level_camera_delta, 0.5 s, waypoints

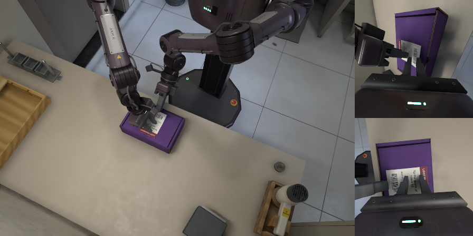R -80 960 382, 33 93 -18, -44 -2 -90, 29. L -50 943 453, -29 73 -61, 32 68 66, 12. Base. Camera 1048, 2 92 40, 100 -3 0

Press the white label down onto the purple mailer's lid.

R506492512497500502498 L566454493500500500519 B500500500
